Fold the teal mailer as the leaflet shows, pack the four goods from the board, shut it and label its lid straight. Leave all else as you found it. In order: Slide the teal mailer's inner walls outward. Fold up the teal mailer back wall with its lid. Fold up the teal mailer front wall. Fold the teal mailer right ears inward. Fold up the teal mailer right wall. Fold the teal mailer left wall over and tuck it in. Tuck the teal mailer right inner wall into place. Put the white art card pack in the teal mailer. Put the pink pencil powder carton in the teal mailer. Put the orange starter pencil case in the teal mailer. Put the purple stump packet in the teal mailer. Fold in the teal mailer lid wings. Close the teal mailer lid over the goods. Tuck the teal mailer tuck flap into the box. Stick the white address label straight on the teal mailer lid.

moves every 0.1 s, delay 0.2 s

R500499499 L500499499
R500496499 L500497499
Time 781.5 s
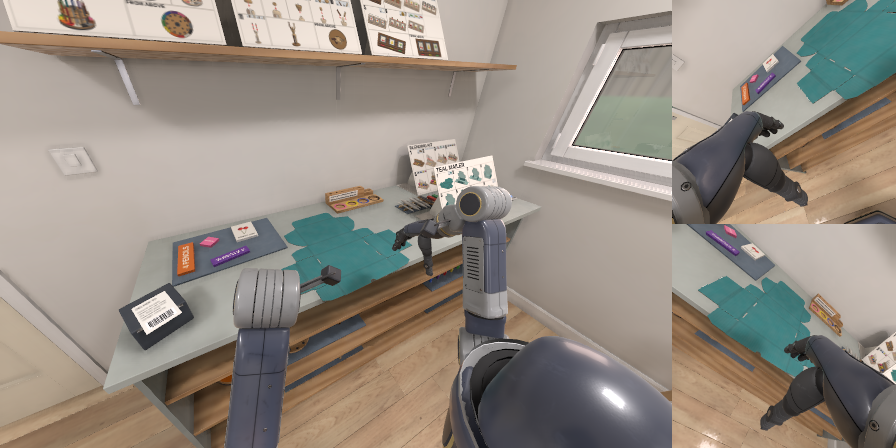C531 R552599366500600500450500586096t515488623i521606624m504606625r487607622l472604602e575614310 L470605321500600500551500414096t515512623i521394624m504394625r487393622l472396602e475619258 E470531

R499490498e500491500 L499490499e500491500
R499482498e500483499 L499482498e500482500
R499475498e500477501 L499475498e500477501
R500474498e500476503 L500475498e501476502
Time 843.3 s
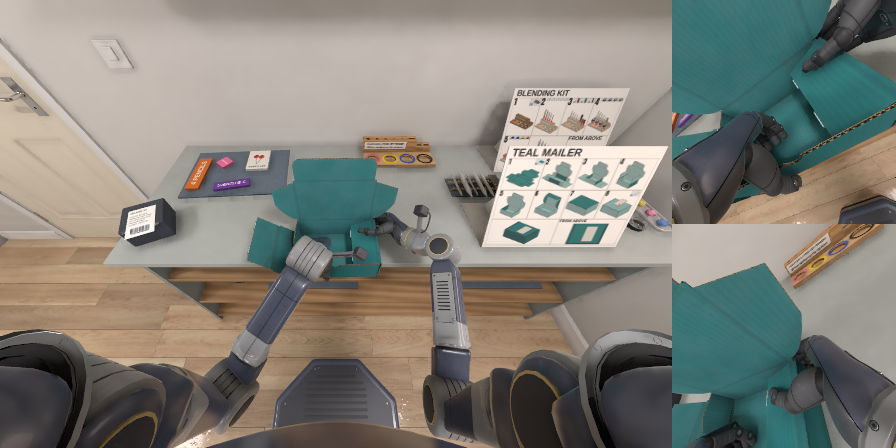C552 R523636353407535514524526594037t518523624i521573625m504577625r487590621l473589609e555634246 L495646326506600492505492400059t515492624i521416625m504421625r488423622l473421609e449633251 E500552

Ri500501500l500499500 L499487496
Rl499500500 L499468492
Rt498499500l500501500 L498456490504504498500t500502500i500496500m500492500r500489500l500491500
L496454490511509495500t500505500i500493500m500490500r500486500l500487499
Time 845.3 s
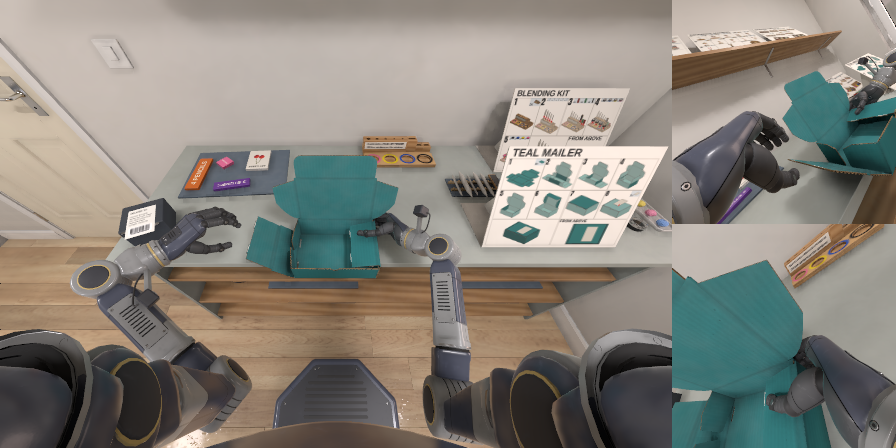C552 R523636353407535514524526593050t518514625i521579626m504580626r487590621l473589609e556634246 L434616332558567547457574448043t515483624i521425625m504424625r488424621l472423609e446633252 E500552

Rt496492499m500503500 Lt502473493i500515497m500508498
Rt496494499 Lt502474492i500513497m500509498
Rl499503499 Lt501485495m500505499
Rt497499500 Lt500496499
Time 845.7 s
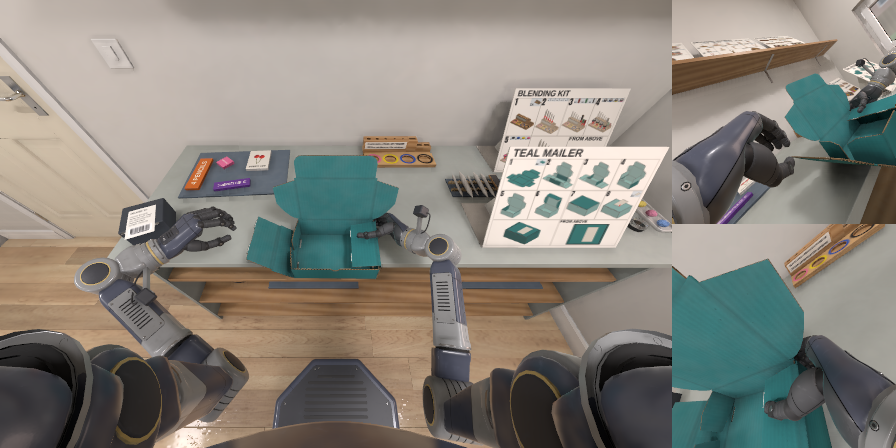C552 R523636353407535514524526594071t516502624i521588625m504589625r487588621l474588610e555634246 L433616333559565548456575450006t517457619i521439623m504432623r488426621l472424609e443632256 E500552

Rt497500500 L500501500t498524507i500489503m500496502r500504500l500503500
Rt497502501 L500512504501502499500t498528507i500486503m500492502r499500500l500499500
Rt497503500 L499538515505506497500i500488502r500499500l500499500
Rt497504500 L499551521507508496500r500498500
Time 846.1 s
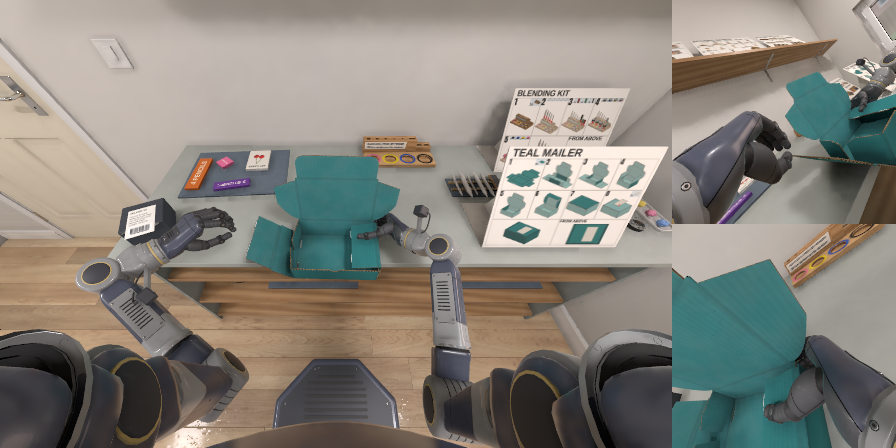C552 R523636353407535514524526593073t515501624i521588625m504589625r487588621l473588609e555634246 L433619334560565547456576451025t516471623i521432625m504430625r488428621l472425609e444632256 E500552

Rt497504500 L500534514505505497500
Rt498504500
Rt498505500
hold
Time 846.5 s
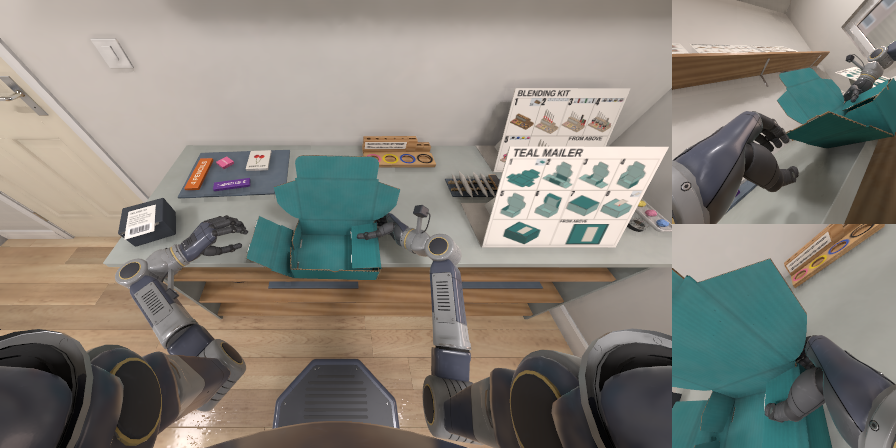C552 R523636353408535514524526593071t514502624i521588625m504589625r487588621l473588609e556634245 L433633340566559546457581460039t515480624i521427625m504426625r488426621l472424609e442631259 E500552

Rt498505501
Lt500501500i500499500m500499500r500499500l500499500
L508502501502502500500t500503500i500497500m500497500r500497500l500497500
Rt498504500 L521506504505506501500t500501500i500499500m500499500r500499500l500499500
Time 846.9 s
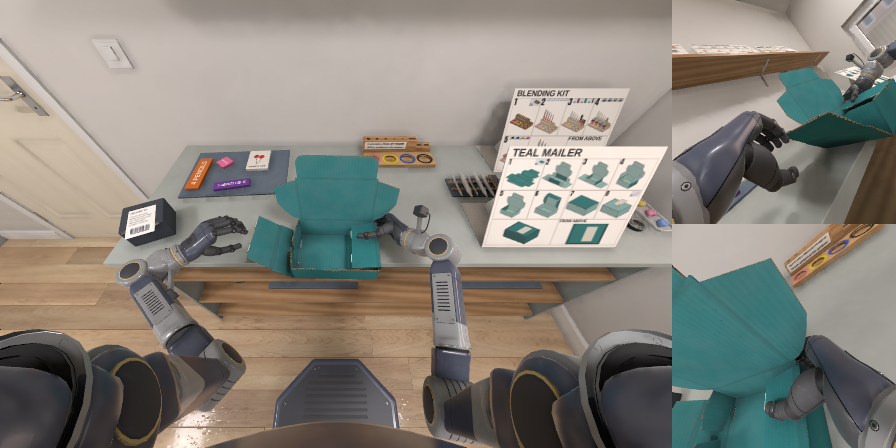C552 R523636353407535514524526593069t515505624i521588625m504589625r487588621l473588609e555634245 L433633340566559546456580460039t515480624i521427625m504426625r488426621l472424609e442632259 E500552

L528505504508507501500t500507500i500493500m500493500r500493500l500494500
L528501502510505501500t500501500i500497500m500497500r500497500l500497500
L525499500512504501500t500508500i500491500m500492500r500492500l500492500
L522498500512505501500t500504500i500496500m500496500r500496500l500494500
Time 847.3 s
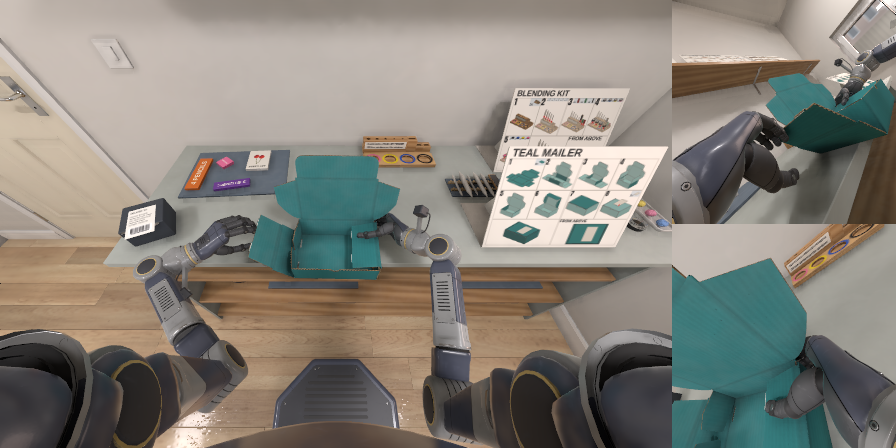C552 R523636353407535514524526593067t515506625i521588625m504589625r487588621l473589609e556634245 L442634342569555546453583471048t515485624i521422625m504421625r488421622l472419609e443632259 E500552

L527497500511502499500t500509500i500492500m500493500r500493500l500493499
Rt498502499 L537495500510497497500t500505500i500498500m500497500r500497500l500496499
Rt498501499 L542494500508496499500t500507500i500492500m500493500r500493500l501497499
L541493500507497504500t500501500i500497500m500499500r500499500l500499500
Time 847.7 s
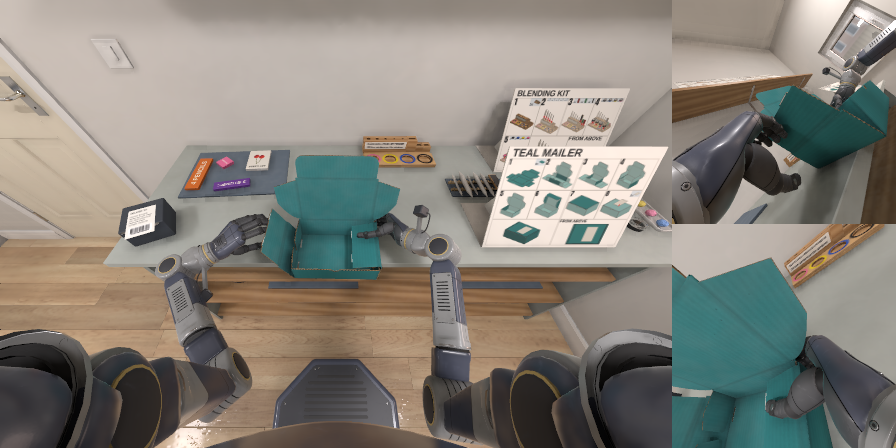C552 R523636353408535514524526593067t515506625i521588625m504589625r487588621l473589609e556634245 L454633342571547553452587487062t515492624i521415625m504414625r487414622l472411609e446633255 E500552

L533494500507497507500t500502500i500494500m500498500r500497500l500499500
Rt498500500 L523498500508495507500t501500500i500497500m500501500r500501500
Rt498500500 L518500500508494507500i501497500
Rt498499500l499502499 L516501500507495507500t500499500i501497500l500501500
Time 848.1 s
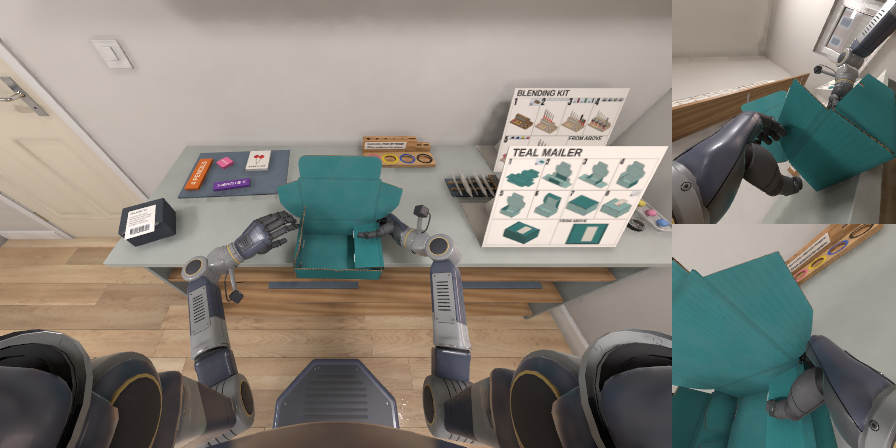C552 R523636353407535514524526593067t515507624i521588625m504589625r487588621l473589609e555634245 L469631343565545562447585494069t515495624i520411626m504411625r487410622l472409608e450634245 E500552

L514502500505497509500t500497500i501500500
Rl499503499 L511504500501500512500t500492500i501504500m500502500r500501500l500501500
L508504500499502513500t500485500i501508501m500504500
Rt498499500 L507504500498503514500t501479498i500513500m500507499r500502500l500502501
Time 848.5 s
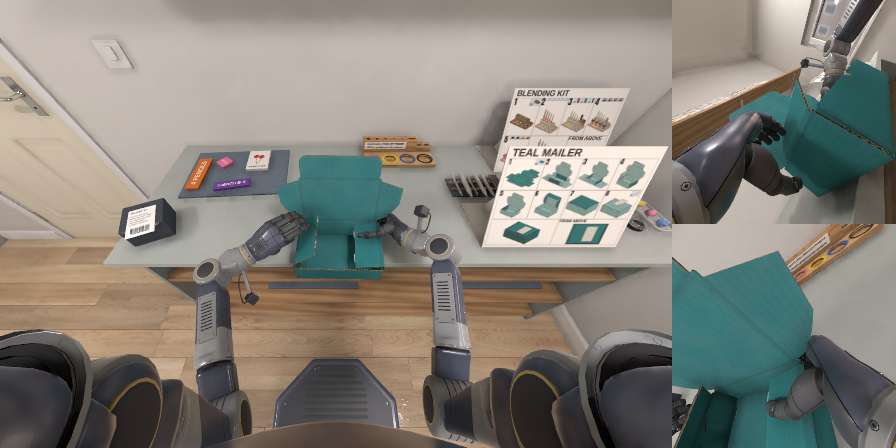C552 R523636353407535515524526593067t515506624i521588625m504589625r487588621l473589609e555634246 L475631344555546569438578497068t515494624i520410625m504412625r487411622l472410609e450634239 E500552

L505504499498502514500t500505500i501503500m500501500
Rl500501500 L503504499498501514500t500509500i501504499m500501500r500504500l500503500
Rt499499501 L503504499498501514500t500514500i501501499m500498500r500502500
L504504499499501513500t500502500i501500500m500501500l500499500
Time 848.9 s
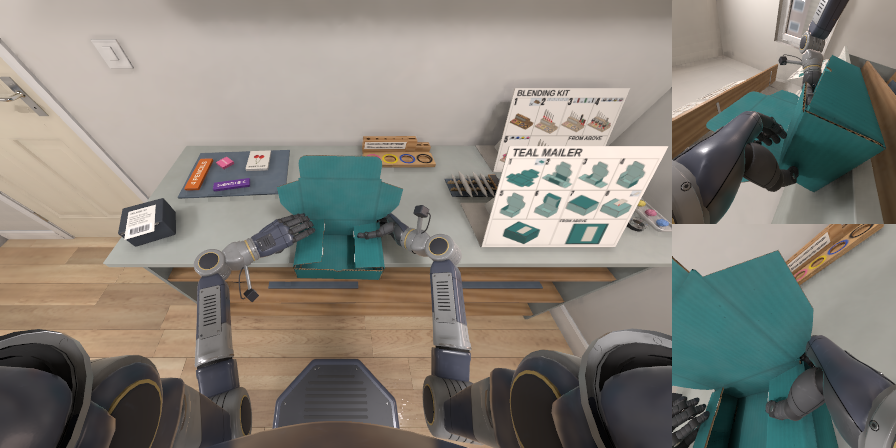C552 R523636353407535514524526593068t515506624i521588625m504589625r487588621l472591609e555634245 L477634344546559566423564498053t515484624i520415626m504416625r488413622l472411609e450634240 E500552

Rl500499500 L504506499499501514500t500496500i501502500r500506500l500505500
L503507499499501516500t500490499i501504500m500502500l500507500
L501506499500500512500
Rt499500499 L500503499500500506500t500503500i501502500r500498500l500497500
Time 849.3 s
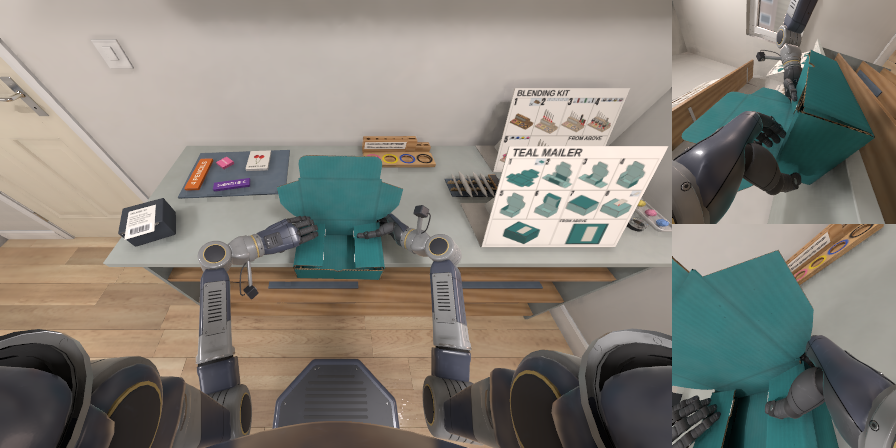C552 R523636353407535514524526593069t515505625i521588625m504589625r487588621l473590609e555634245 L478636344532569565410543498054t515486624i520416625m504417625r488420622l473418610e450634242 E500552

Li501501501l500496500
Lt500505501r500497500
Lt500499500r500501500
Rt498501500 L500503500500500504500t500496500r500505500l500505500
